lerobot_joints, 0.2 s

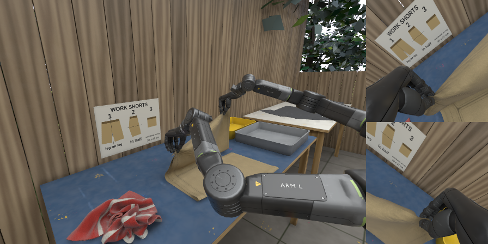R joints 112 25 -82 58 -113 68 -145, 738 -181 261, 18 1 -98, 98 0 18, 0, tips 17 37 124, 22 52 126, 5 49 126, -12 47 122, -28 49 109. L joints 87 30 -57 73 42 -72 37, 723 200 155, 21 0 -98, -98 -1 -21, 0, tips 16 -38 124, 22 -51 126, 5 -49 127, -12 -47 121, -28 -49 109. Torso joints 196. Base. Camera 136 697 491, 71 -66 -26, -68 -73 -3
{"right_j1.pos": 111.6, "right_j2.pos": 24.9, "right_j3.pos": -82.0, "right_j4.pos": 57.6, "right_j5.pos": -112.7, "right_j6.pos": 68.0, "right_j7.pos": -145.0, "right_grip.pos": 0, "right_thumb_x.pos": 16.6, "right_thumb_y.pos": 37.5, "right_thumb_z.pos": 124.4, "right_index_x.pos": 21.6, "right_index_y.pos": 51.6, "right_index_z.pos": 126.1, "right_middle_x.pos": 4.9, "right_middle_y.pos": 49.4, "right_middle_z.pos": 126.3, "right_ring_x.pos": -12.4, "right_ring_y.pos": 46.9, "right_ring_z.pos": 122.0, "right_little_x.pos": -27.8, "right_little_y.pos": 48.9, "right_little_z.pos": 109.0, "left_j1.pos": 86.5, "left_j2.pos": 29.5, "left_j3.pos": -57.5, "left_j4.pos": 73.3, "left_j5.pos": 42.4, "left_j6.pos": -72.0, "left_j7.pos": 36.6, "left_grip.pos": 0, "left_thumb_x.pos": 16.0, "left_thumb_y.pos": -37.7, "left_thumb_z.pos": 124.4, "left_index_x.pos": 22.3, "left_index_y.pos": -50.9, "left_index_z.pos": 125.9, "left_middle_x.pos": 5.2, "left_middle_y.pos": -49.2, "left_middle_z.pos": 126.7, "left_ring_x.pos": -12.5, "left_ring_y.pos": -47.0, "left_ring_z.pos": 121.2, "left_little_x.pos": -28.1, "left_little_y.pos": -48.9, "left_little_z.pos": 108.7, "t1.pos": 196.4, "forward.pos": 0.0, "left.pos": 0.0, "turn_left.pos": 0.0}

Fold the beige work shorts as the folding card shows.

{"right_j1.pos": 111.6, "right_j2.pos": 24.9, "right_j3.pos": -82.0, "right_j4.pos": 57.6, "right_j5.pos": -112.7, "right_j6.pos": 68.0, "right_j7.pos": -145.1, "right_grip.pos": 0, "right_thumb_x.pos": 20.3, "right_thumb_y.pos": 75.8, "right_thumb_z.pos": 103.0, "right_index_x.pos": 18.5, "right_index_y.pos": 27.8, "right_index_z.pos": 113.8, "right_middle_x.pos": 5.3, "right_middle_y.pos": 36.9, "right_middle_z.pos": 118.8, "right_ring_x.pos": -12.4, "right_ring_y.pos": 47.3, "right_ring_z.pos": 122.0, "right_little_x.pos": -27.5, "right_little_y.pos": 49.2, "right_little_z.pos": 108.7, "left_j1.pos": 86.6, "left_j2.pos": 29.5, "left_j3.pos": -57.5, "left_j4.pos": 73.3, "left_j5.pos": 42.4, "left_j6.pos": -72.0, "left_j7.pos": 36.6, "left_grip.pos": 0, "left_thumb_x.pos": 20.4, "left_thumb_y.pos": -76.0, "left_thumb_z.pos": 103.1, "left_index_x.pos": 17.9, "left_index_y.pos": -26.6, "left_index_z.pos": 113.9, "left_middle_x.pos": 4.9, "left_middle_y.pos": -35.9, "left_middle_z.pos": 119.1, "left_ring_x.pos": -12.4, "left_ring_y.pos": -47.2, "left_ring_z.pos": 121.6, "left_little_x.pos": -28.0, "left_little_y.pos": -48.9, "left_little_z.pos": 108.7, "t1.pos": 196.4, "forward.pos": -0.1, "left.pos": 0.0, "turn_left.pos": 0.0}
